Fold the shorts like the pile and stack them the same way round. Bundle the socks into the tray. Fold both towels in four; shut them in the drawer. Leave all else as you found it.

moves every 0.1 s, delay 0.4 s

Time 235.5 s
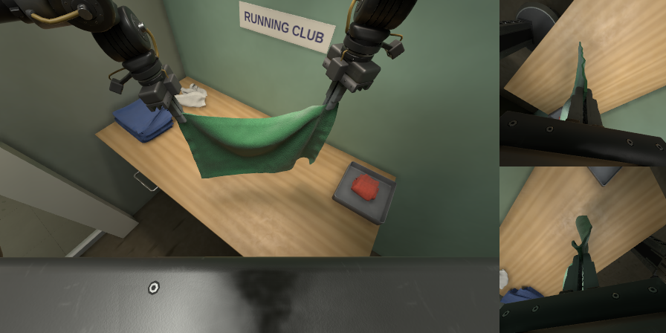C557 R551584349493600500531502405004e602504310 L451594350522598500501500600003e386520314 E500557

R500507501500510499500 L499496501500500503500e508489499
R500504500500506499500 Le504494499
hold
hold
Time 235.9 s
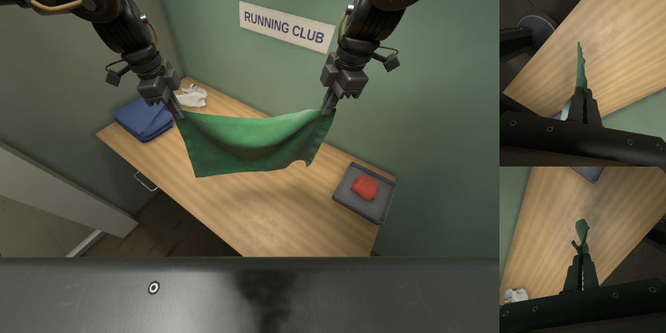C557 R551589350496600500506501400004e601506312 L449591350516599500500500600003e390513313 E500557

hold
hold
hold
hold
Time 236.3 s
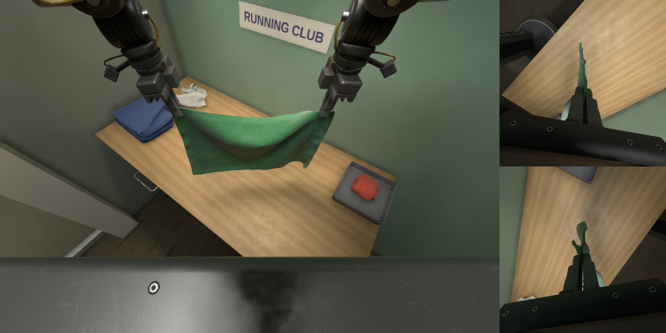C557 R550590350497600501499501400004e600507313 L449590351514599500500500600003e391512313 E500557

hold
hold
hold
hold
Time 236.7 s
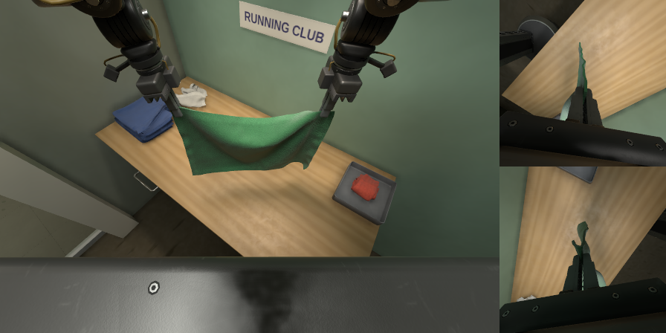C557 R550590350497600501499501400004e600507313 L449590351514599500500500600003e391512313 E500557

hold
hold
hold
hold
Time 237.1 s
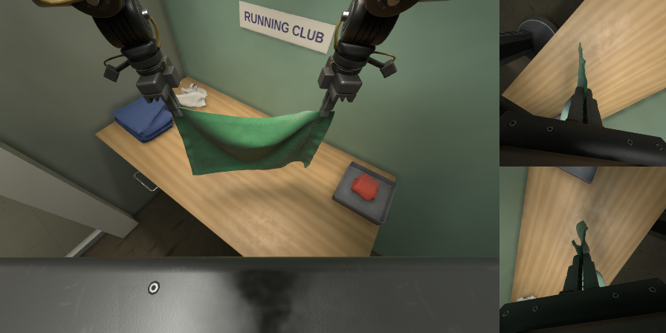C557 R550590350497600501499501400004e600507313 L449590351514599500500500600003e391512313 E500557

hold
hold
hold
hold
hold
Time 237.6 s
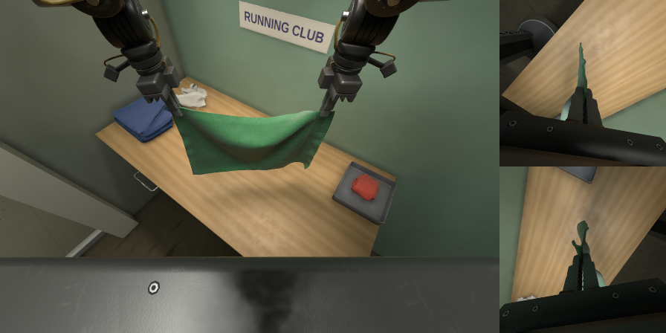C557 R550590350497600501499501400004e600507313 L449590351514599500500500600003e391512313 E500557

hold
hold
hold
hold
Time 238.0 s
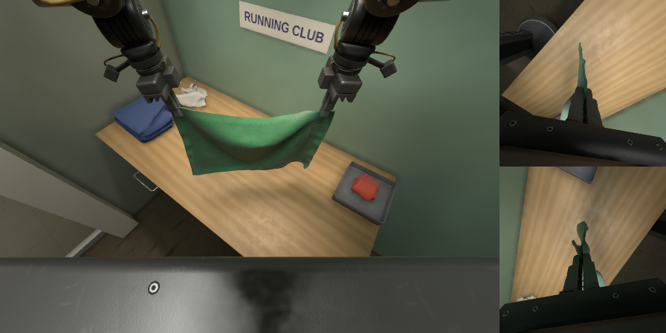C557 R550590350497600501499501400004e600507313 L449590351514599500500500600003e391512313 E500557

R501501500 L499501499500500501500e503495499
R502501499e498494497 L498501499500500502500e505492498
R503502499500500499500e497492497 L498501500500500503500e507491499
R504503499e497493497 L497503500500500504500e508492500
R504503500500500499500 L496503500500500504500
R504503500 L496504500500500504500
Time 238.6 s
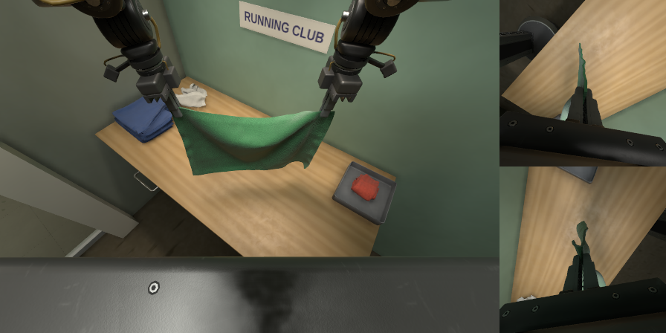C557 R551590350497600501499501400004e600506313 L449590351513599500500500600003e392510313 E500557

R503503500500501499500 L496503500500500504500
R503504500 L496504500500500504500
R504504500500500499500 L497503500500500504500
R504503500500500499500 L497503500500499504500
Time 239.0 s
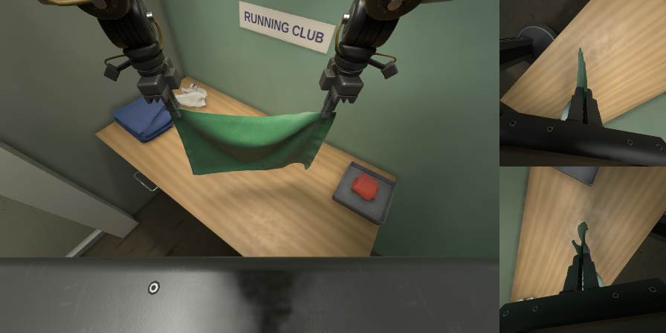C557 R552591351498600501500501400004e600504312 L448591351507600500501500600003e395508313 E500557

L497503499500499503500
R502502500 L498502499500500502500
hold
hold
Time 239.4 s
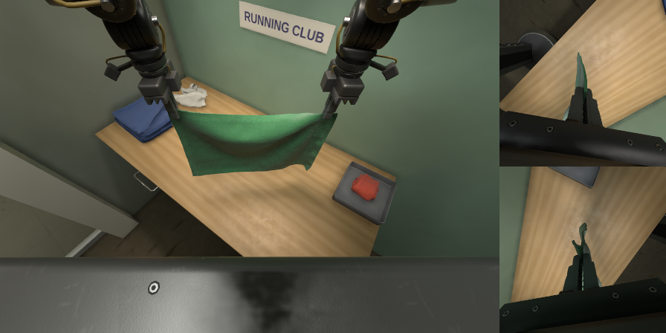C557 R554592351499600501500501400004e600505312 L446592351502600500500500600003e397507314 E500557

L500501500
hold
hold
hold
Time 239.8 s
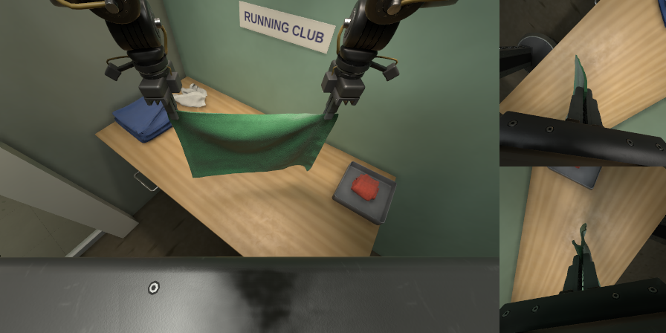C557 R554592351500600501500501400004e600505312 L446592351500600500500500600003e398507314 E500557

hold
hold
hold
hold
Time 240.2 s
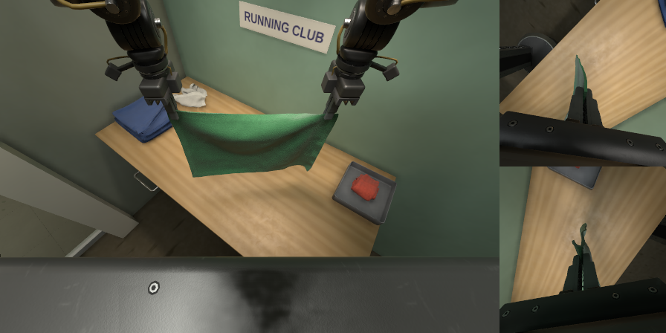C557 R554592351500600501500501400004e600505312 L446592351500600500500500600003e398507314 E500557

hold
L499500499
R501503500
R502505500 L498500499
R502506499
R502506499 L498501500
R502506499 L498501500
R502506500 L497501500
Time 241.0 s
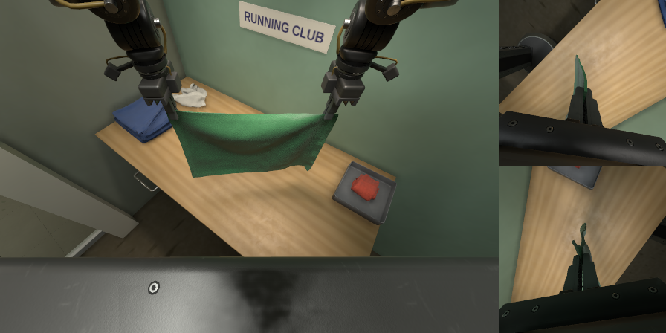C557 R554593351500600501500501400004e600506312 L445592351500600500500500600003e398507314 E500557

R502506500
R502507500 L498501500
R502506500 L498501500
R502505500
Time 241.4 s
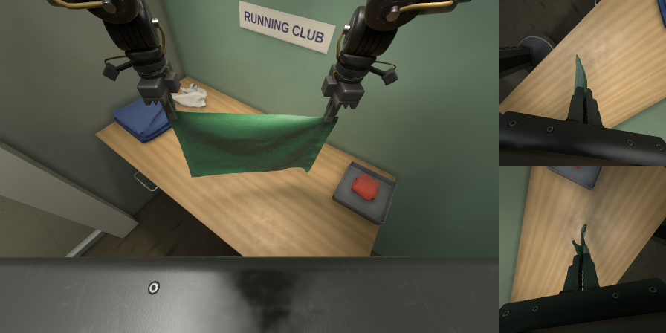C557 R555595350500600501500501400004e601507313 L444592351500600500500500600003e397507314 E500557

L499501500
R501502499
hold
hold
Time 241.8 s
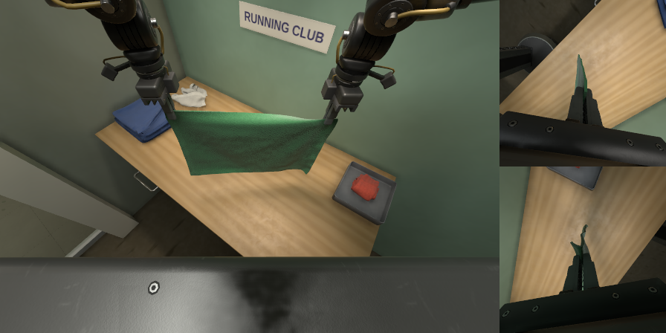C557 R556597351500600501500501400004e602508313 L444592351500600500500500600003e397507314 E500557

hold
hold
hold
R500501500
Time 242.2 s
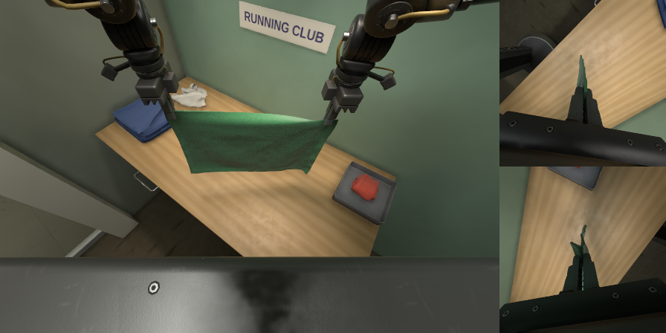C557 R556598350500600501500501400004e602509313 L444592351500600500500500600003e397507314 E500557

hold
hold
hold
hold
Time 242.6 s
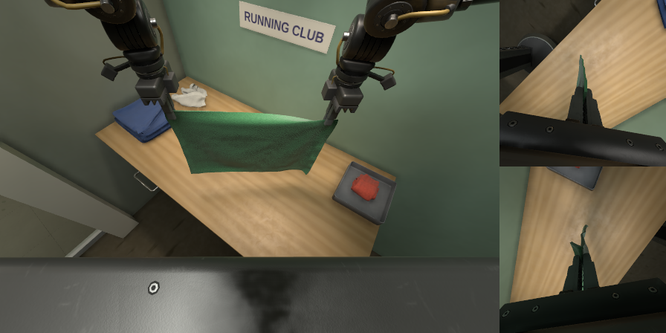C557 R556598350500600501500501400004e602509313 L444592351500600500500500600003e397507314 E500557

hold
hold
hold
hold
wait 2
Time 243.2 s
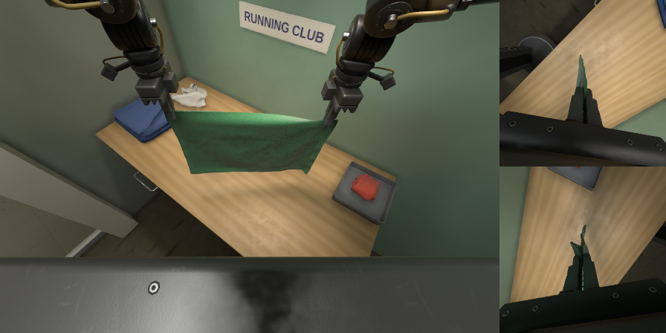C557 R556598351500600501500501400004e602509313 L444592351500600500500500600003e397507314 E500557

R501502500 L499502500
R501507500e498505500 L499507500e501505500
R500515499e498513500 L500515500e501513500
R500523499e499521501 L500523500e501521500
R500528500e500526502 L500528500e500525502
R501527501e499525502 L499527500e500524501
R501523501e499522501 L500523500e500522500
R500522499e499521500 L500521499e500521500
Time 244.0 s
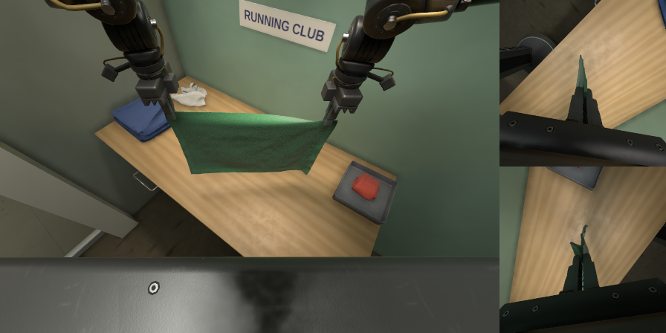C557 R556598350500600501500501400004e602510314 L444593351500600500500500600003e397509314 E500557

R500522499e499521500 L500521499e500521500
R500522499e499522500 L499522499e500521500
R500518500e499520499 L499519500e501519499
R500511500e499513498 L500512500e501513498
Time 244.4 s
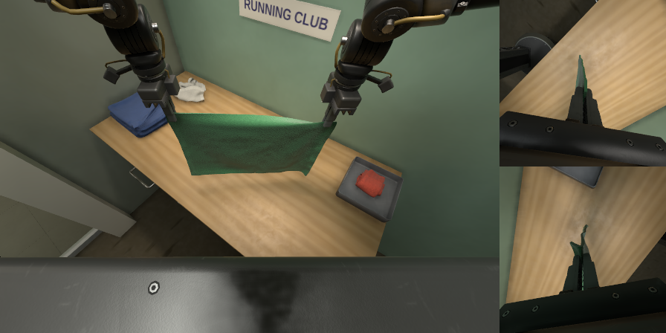C557 R556600351500600500500500400004e602510314 L444594351500600500500500600003e397509314 E500557

R501504500 L500504500
hold
hold
hold
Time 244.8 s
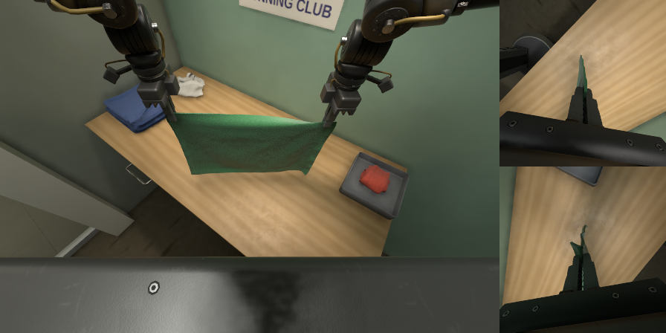C557 R556599350500600501500501400004e602509313 L444593351500600500500500600003e397508314 E500557

hold
R500502500 L500502500
R500505497499500499500 L500505497
R500509494498500499500 L500509495499500501500
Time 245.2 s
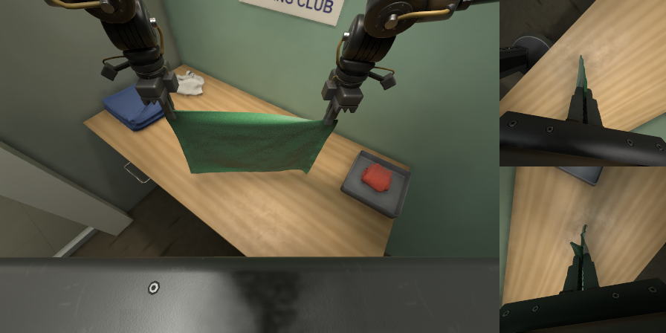C557 R556598351500600501500501400004e602508313 L444592351500600500500500600003e397507314 E500557

R500514493497500500500 L500514493497500501500
R500517494496500500500 L500517494496500501500
R500519497496500500500 L501518497496500500500
R500517500496501500500 L500517500496500500500
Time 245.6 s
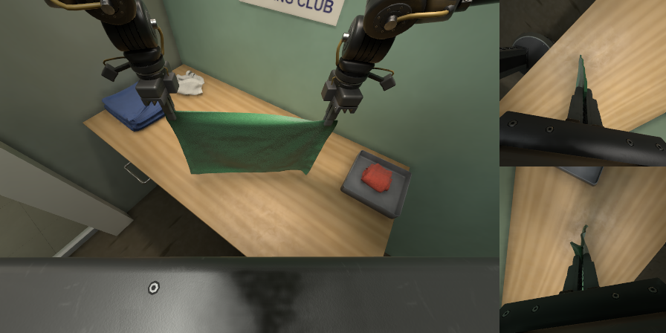C557 R556599350500600500500500400004e601509314 L444594350500600500500500600003e396508314 E500557

R500515505496501500500 L499515505497499500500
R500514509496500500500 L499514509497499500500
R500513514496500500500 L500513514496500500500
R500513517496500500500 L500513517496500500500
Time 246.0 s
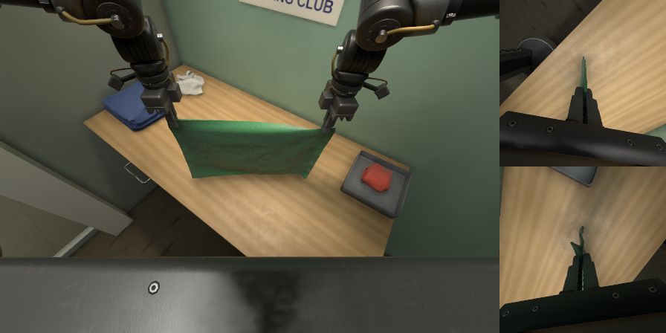C557 R556606348500600495500495400004e601514316 L444600348500600495500505600003e397512317 E500557

R500513518496500499500 L500512518497500500500
R500513516497500499500 L500513517497500500500
R500513515498500500500 L499513515
R500513513 L499513514499500500500
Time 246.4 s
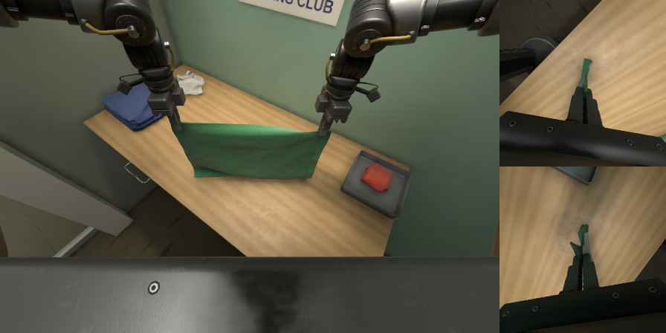C557 R556611352500599489499489401004e596518321 L444605353500599489500511599003e402516321 E500557

R501513513499500500500 L500513514499500501500
R501514513 L500514514
R500514514 L500514514
R500515515499500500500 L499514514500500500500
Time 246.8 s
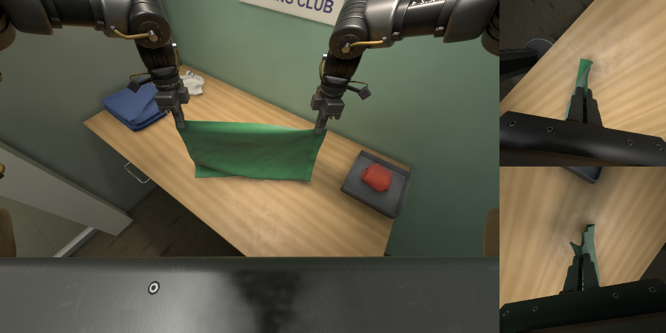C557 R556616359500599485500485401004e591522324 L444610359500599486500514599003e407521324 E500557

R500514514 L500514513499500500500
R500514513 L500514513
R500514514499501499500e485519507 L500514514
R501514514e483519507 L500514514500500500500
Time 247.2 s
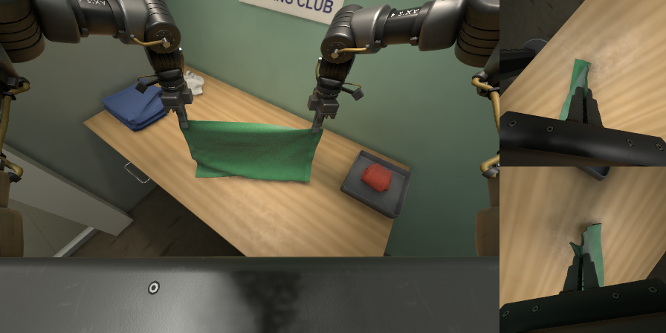C557 R556621364500599484500484401004e585527327 L444615365499599485500515599003e413525327 E500557

R500515513500500500500e484516506 L500514514
R500514514 L500514514501500500500
R500514513503500500500 L499514513503500500500
R500514513504500500500 L499515513504500500500
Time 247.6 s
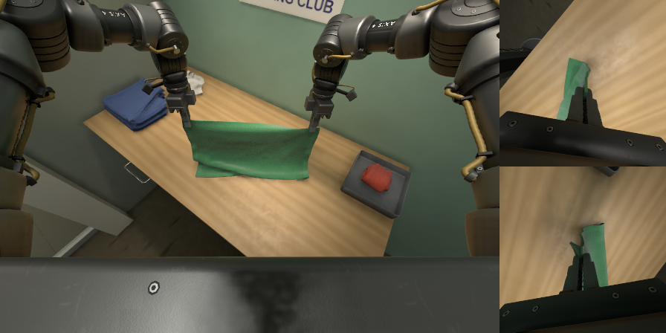C557 R556626370500598483499483402004e579534330 L444620371500599484500516599003e419530330 E500557

R500514513504500500500e496515502 L499514514504500500500
R500515513504500500500e494517502 L500514513504500500500
R501514514504500500500e497516503 L500514514504500500500
R500514514504500500500e495515503 L500514514505500501500
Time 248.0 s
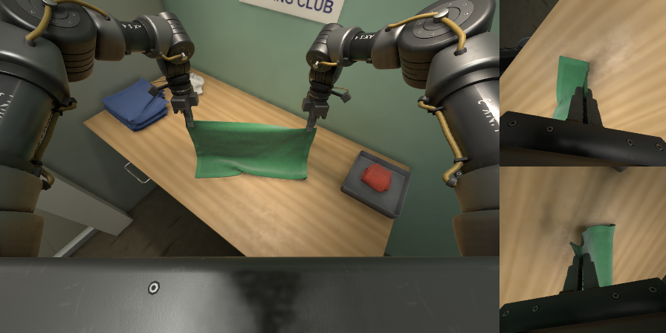C557 R556632376500599485500485401004e575539331 L444626376500599486500514599003e423536331 E500557

R500515513505501499500e494517501 L500516513505500501500e506519501
R500515514505500499500 L500514514505500500500e503519502
R500514514504500500500 L499514514504500500500e506518503
R500514513504500500500 L499514513504500500500
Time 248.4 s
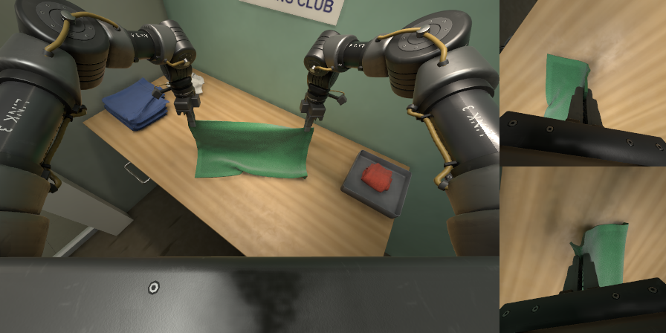C557 R556638381500600490500490400004e573546332 L444632382500600491500509600003e426541332 E500557

R500512511504500500500 L500512511504500500500
R501509508503500500500 L500509508
R501505504502500500500
L499502501
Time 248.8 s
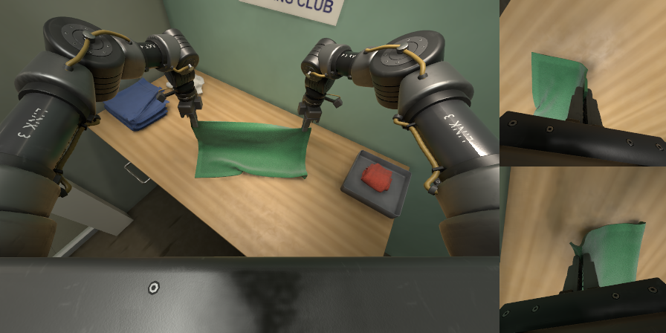C557 R556643387500600496500496400004e569552333 L444637388500600497500503600003e428548333 E500557

hold
hold
L500501500
hold
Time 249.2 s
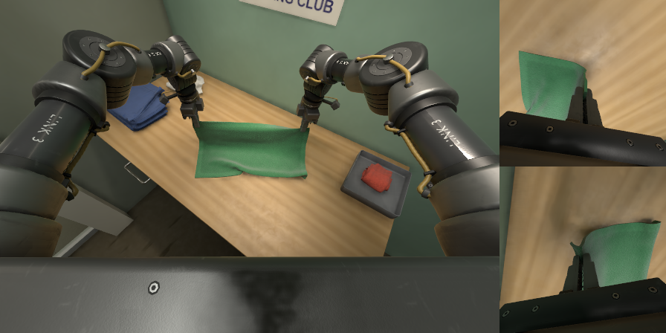C557 R556646390500600499500499400004e569554333 L444640390500600499500501600003e429550333 E500557

hold
R500500501502500500500 L499499501502500501500
R500498502503500499500 L498498503504500501500
R501495504506500499500 L498495505506500500500
R500492507508500500500 L499493507508500500500
R500491509509500501500 L500492508509500500500
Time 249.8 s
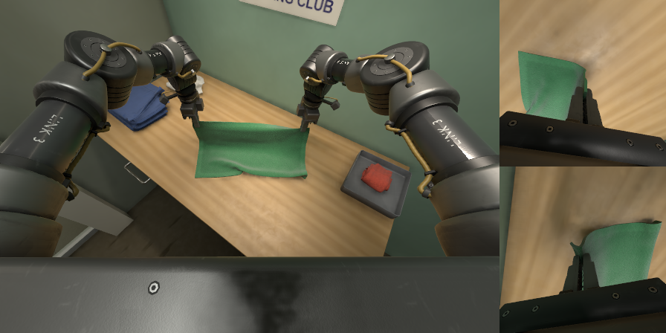C557 R556646390500600499500499400004e569554333 L444640391500600500500500600003e429550333 E500557

R500491510510500500500 L501492509510500500500
R501492510510500500500 L501493510510500500500
R500493511510500500500 L500493510509500500500
R500493512509500500500 L500494511509500500500
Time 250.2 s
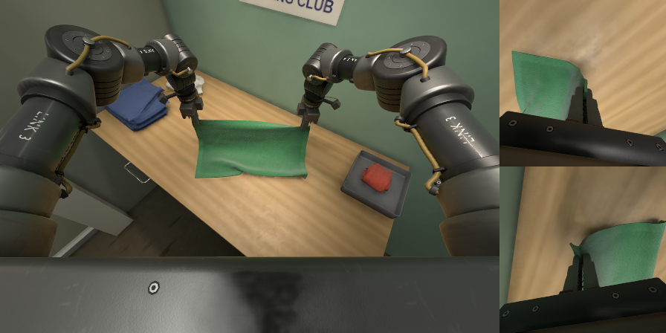C557 R556644392501600508500508400004e576550332 L444638393499600509500491600003e423546332 E500557

R500494512509500500500 L500495512509500500500
R500495512510500500500 L500496512510500500500
R500496513510500501500 L500496513510500500500
R500496514509500500500 L500496513509500500500
